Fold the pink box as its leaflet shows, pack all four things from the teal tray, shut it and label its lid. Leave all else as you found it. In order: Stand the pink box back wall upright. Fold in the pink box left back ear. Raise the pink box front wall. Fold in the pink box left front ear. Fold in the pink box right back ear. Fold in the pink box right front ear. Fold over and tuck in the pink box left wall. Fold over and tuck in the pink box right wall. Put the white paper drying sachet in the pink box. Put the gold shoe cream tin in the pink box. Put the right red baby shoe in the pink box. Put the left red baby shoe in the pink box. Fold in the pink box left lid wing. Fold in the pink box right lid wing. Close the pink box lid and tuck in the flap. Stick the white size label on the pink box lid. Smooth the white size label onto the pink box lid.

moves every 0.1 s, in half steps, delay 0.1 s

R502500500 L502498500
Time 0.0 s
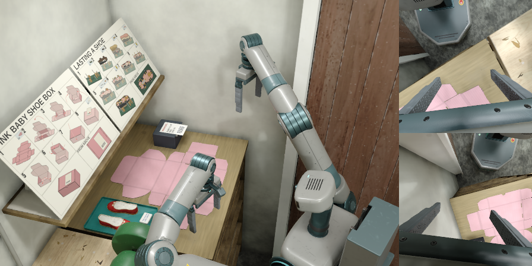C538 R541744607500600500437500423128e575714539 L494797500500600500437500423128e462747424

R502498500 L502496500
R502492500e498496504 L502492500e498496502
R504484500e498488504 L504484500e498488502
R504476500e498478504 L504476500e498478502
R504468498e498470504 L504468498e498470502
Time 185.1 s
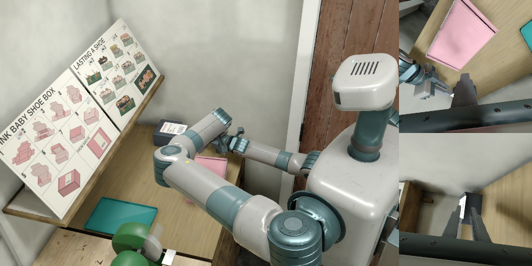C538 R483794626424517562518598494024e599764530 L490771566471587541418500443000e475694462

R486500507
R461508524
R442508533
R438506528
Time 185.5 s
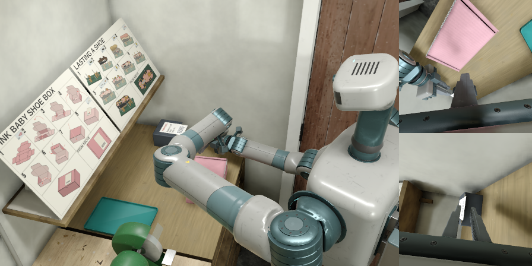C538 R480795628424517562517598494024e595762531 L490771566471587541418499443000e475694462

R447502517
R457498507
R470496500
R484494499
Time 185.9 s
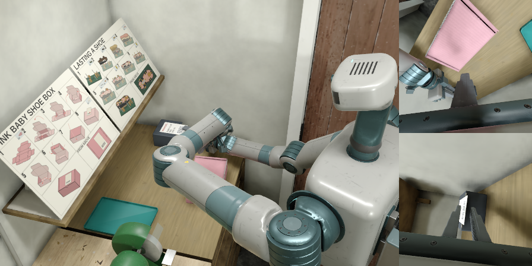C538 R470796632424517562518598494024e580754533 L490772566471587541418500443000e475694462

hold
R500494498
hold
hold
hold
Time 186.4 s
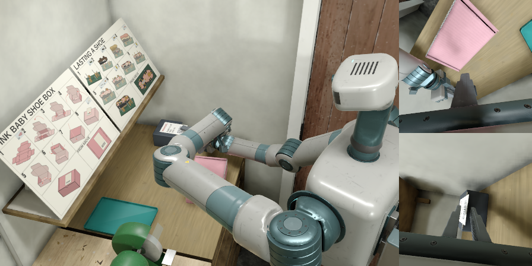C538 R469796632424517562518598494024e576752534 L490771566471587541418500443000e475694462

hold
hold
R504494494
hold
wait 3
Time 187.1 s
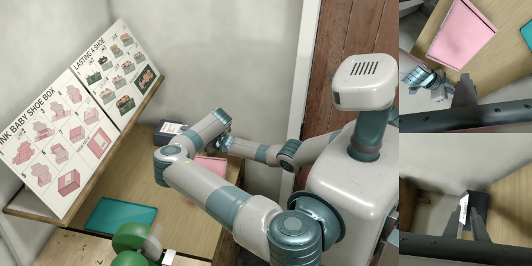C538 R469796632424518562518598494024e577752533 L490771566471587541418500443000e475694462

R502494496500500500476
hold
hold
R502504496500500498500
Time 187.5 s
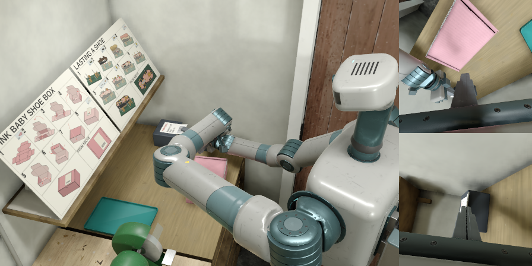C538 R469795632424517562517598495000e577752534 L490771566471587541418500443000e475694462

hold
hold
R504494496
R508474496
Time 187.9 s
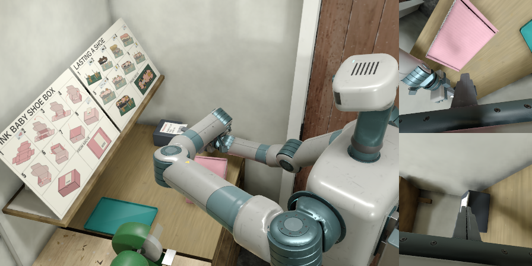C538 R469795632423516562517598495000e577752534 L490771566471587541418500443000e475694462

R510456497
R514438495
R513434491
R510434493
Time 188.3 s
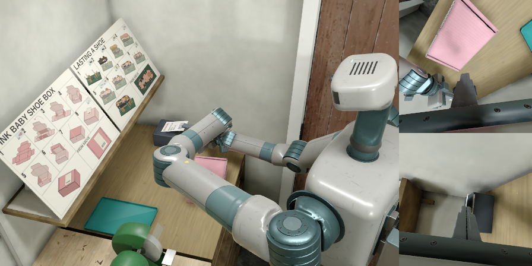C538 R470789632424518562518598494000e583755535 L490771566471587541418500443000e475694462

R506448494
R504468494
hold
hold
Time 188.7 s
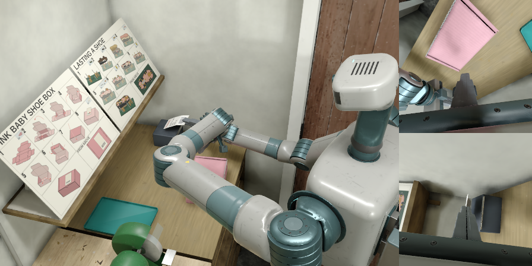C538 R471782632424518562518598494000e590755538 L490771566471587541418500443000e475694462

hold
hold
hold
R500496498
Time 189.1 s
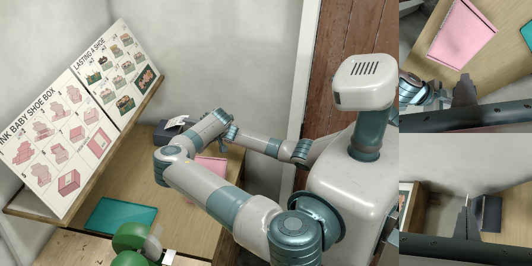C538 R472781631424517562518598495000e590755538 L490771566471587541418500443000e475694462

R511480487
R532450466
R552438437500498500500e588532495
R562448407500496500500
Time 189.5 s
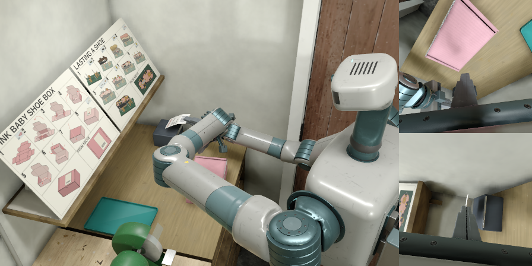C538 R474777629424518562518598495000e594756538 L489772566471587541418500443000e475694462

R559472387500494500500
R555492379500492500500
R551506377500492502500
R552512375500492502500
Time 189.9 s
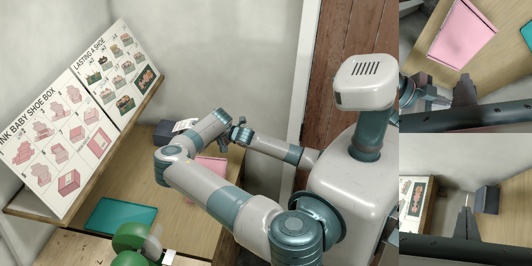C538 R484773611422518560519598495000e611764533 L490771566471587541418500443000e475694462

R550514375500492502500
R552512375502492500500
R552512375502492500500
R552512375502492500500
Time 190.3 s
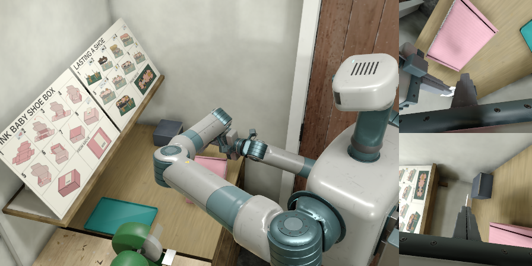C538 R493775591419518556519598496000e624771522 L490771566471587541418500443000e475694462

R549514377500492502500
R549516381500492502500
R544522398
R535532424500496500500
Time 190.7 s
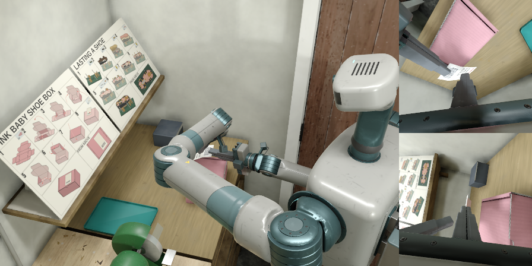C538 R501778571417518553519598496000e636776510 L490771566471587541418500443000e475694462

R525540451 L500518496
R518542475 L498556496e514530505
R511544487500498500500 L498592496500498500500
R508542494 L498608496
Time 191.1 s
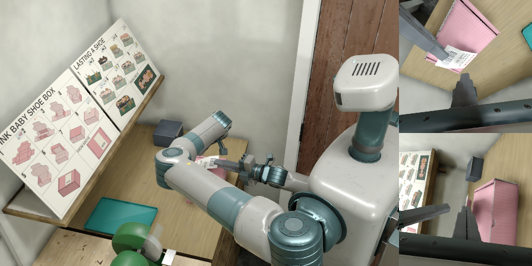C538 R505785563416518552519598497000e642778500 L490776566471587540418500443000e476696462

R506534494 L500598494
R506520496 L500576494
R502506496 L500552494
L500536496
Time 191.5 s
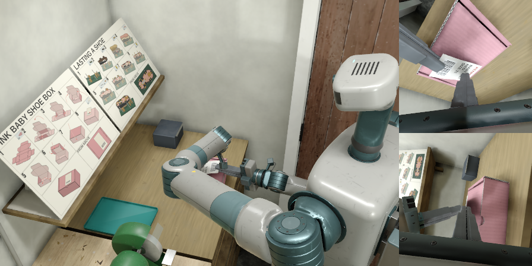C538 R506790562416518551519598497000e643778497 L489792565471587540419499442000e480706462

L500524496500498500500
L500514498
hold
hold
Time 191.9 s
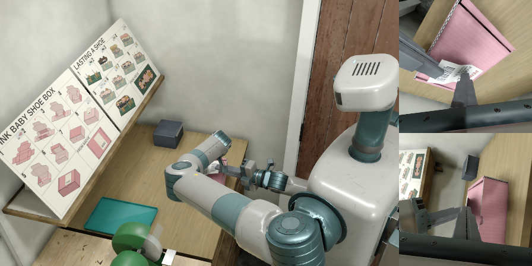C538 R506791562416518551519598497000e642778497 L489796565471587540419500441000e481710462

hold
R500496498500500502513
hold
hold
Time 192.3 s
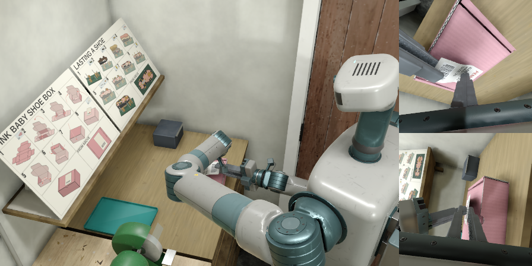C538 R507790562416518551519598497014e642778497 L489796565470587540419500441000e482710462

hold
hold
hold
R521496489
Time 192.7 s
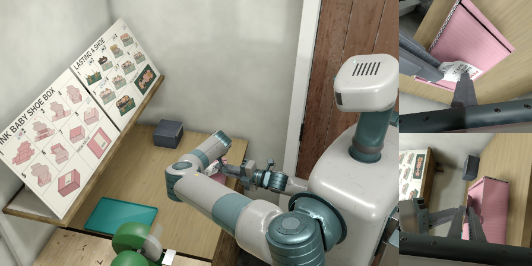C538 R506790562416517551518598497013e642778496 L489796565470587540419499441000e482710463

R554490473
R584482471 L500496496e498492500
R597472484 L500480498
R585462519 L518472495
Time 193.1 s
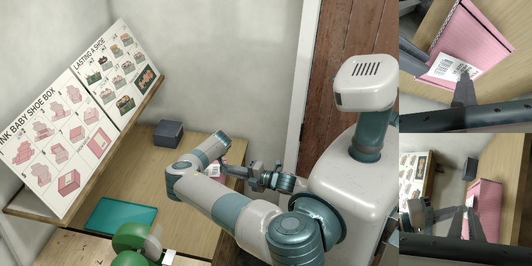C538 R515789559416518551519598496013e649777494 L489796565470587540419499441000e482710463

R559456558e555466559 L551474491
R535452586 L563496488
R522452603 L547520489
R515460589 L520530493
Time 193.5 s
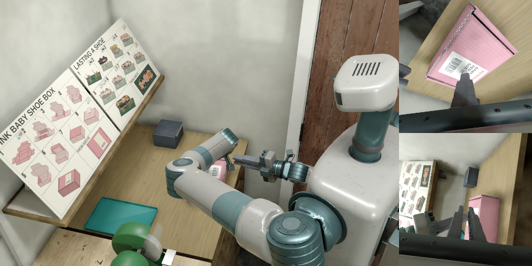C538 R525782569416517551518598497013e661772501 L497793564470587540419500441000e482708464

R509474555 L504522494
R503486520 L500500496
L498478496
L516470493e498484504
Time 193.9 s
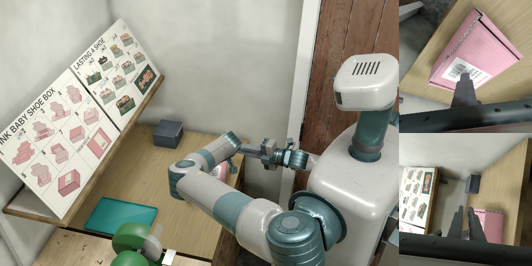C538 R527778578416517551518598497013e663767512 L498796564470587540419499441000e483710464

L547472491e508488508
L563496488e519500513
L549522489e525516512
L522532493
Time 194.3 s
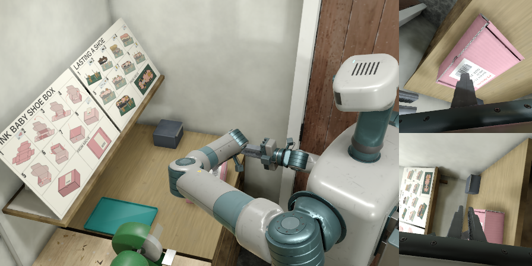C538 R527778578416517551518598497013e663767512 L505794563470587540419499441000e484708465

hold
L498498496
L498468496
L498458498
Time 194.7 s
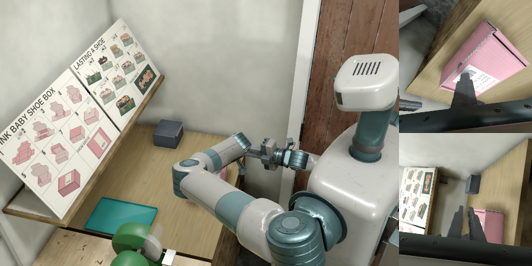C538 R527778578416517551518598497013e663767512 L506797562470587540419499441000e486711466

L500462498
hold
hold
hold
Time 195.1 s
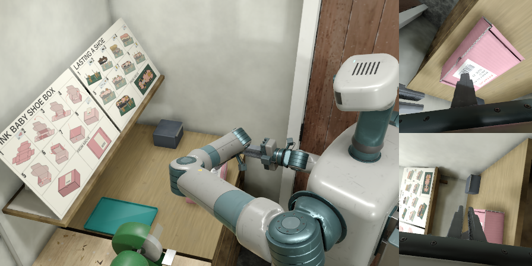C538 R527778578416517551518598497013e663767512 L506791562470587540419499441000e484708465

hold
hold
hold
R500498498
R498500498
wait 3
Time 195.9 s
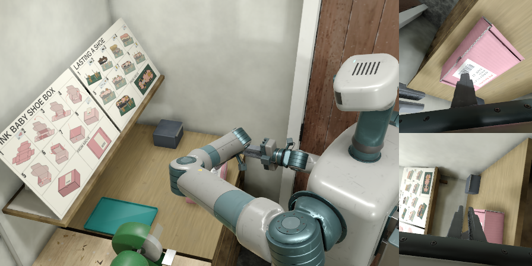C538 R526778578416517551518598497013e663767512 L506791562470587540419499441000e484708465

hold
R500498496500500500540 L505472478502500500540
R500498496500500500540 L509446456502500500540e463466484
R500498496500500500536 L512424441500500500540
L510420432500500500520
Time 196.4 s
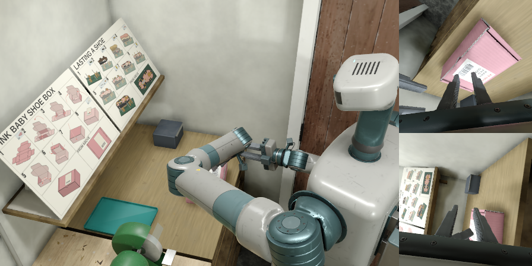C538 R526778579416517551518598497053e662767512 L507788560470586541419500441040e482706464

L512418433
L512422437
L509444454
Le488478495
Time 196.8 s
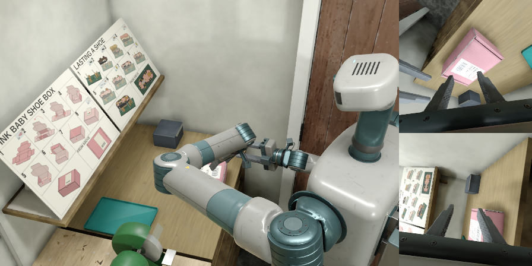C538 R526778578416517551518598497061e662767512 L509775550470586541419500441060e473698460

hold
hold
hold
hold
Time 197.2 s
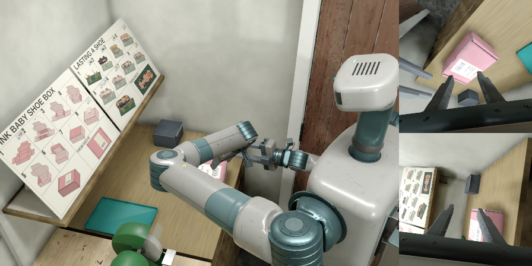C538 R526778578416517551518598496061e662767512 L509771547470586541419500441060e472695459

hold
hold
hold
hold
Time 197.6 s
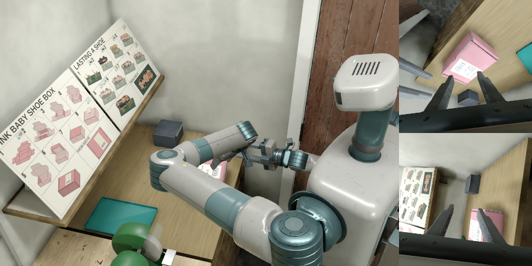C538 R526778578416517551518598497061e662767512 L509771547470587540419500441060e472695459

hold
hold
hold
hold
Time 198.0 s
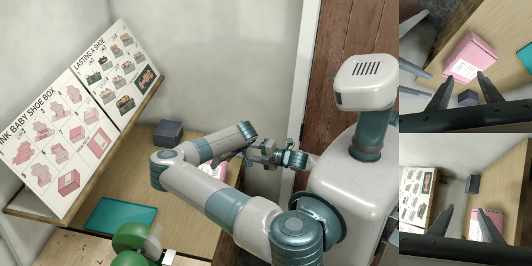C538 R526778578416517551518598497061e662767512 L509771547470587540419500441060e472695459

done
